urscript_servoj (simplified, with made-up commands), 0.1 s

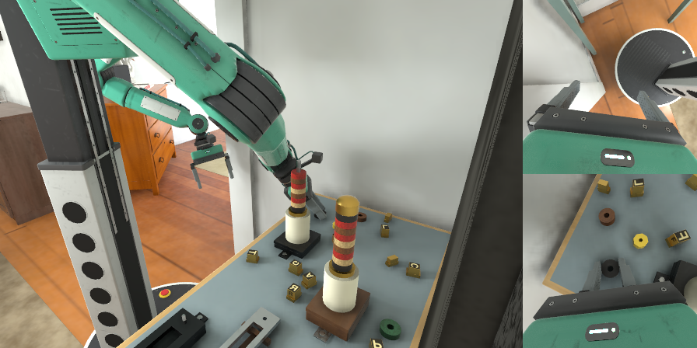R joints 51 7 -113 76 11 -66 -71, 525 30 796, 61 -2 -79, -2 -100 1, 33. L joints -49 4 8 113 34 -51 97, 166 265 777, 29 -28 -91, -88 -46 -14, 110. Torso joints 861. Base. Camera 451 -747 1254, -11 91 -40, 99 10 -3
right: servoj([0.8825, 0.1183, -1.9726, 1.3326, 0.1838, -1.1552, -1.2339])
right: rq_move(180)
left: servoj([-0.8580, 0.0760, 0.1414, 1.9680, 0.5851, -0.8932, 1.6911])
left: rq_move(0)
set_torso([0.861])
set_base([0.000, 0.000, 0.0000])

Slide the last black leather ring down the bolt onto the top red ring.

right: servoj([0.8924, 0.1266, -1.9682, 1.3570, 0.1922, -1.1696, -1.2386])
right: rq_move(255)
set_base([0.000, 0.000, -0.0003])
